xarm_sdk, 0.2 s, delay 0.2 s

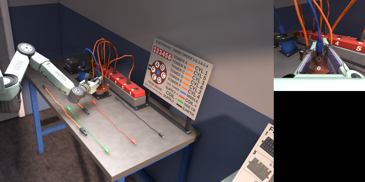R 762 189 106, 80 59 -7, 59 -81 0, 15. Base. Camera 139 -1203 909, 47 73 -50, 86 -51 7
arm.set_servo_cartesian([762.0, 189.4, 105.5, 176.1, -85.8, 40.1])
arm.set_gripper_position(104)
base.move(0.0, 0.0, 0.0)

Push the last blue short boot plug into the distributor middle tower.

arm.set_servo_cartesian([762.3, 189.7, 106.2, 180.6, -83.8, 35.7])
arm.set_gripper_position(0)
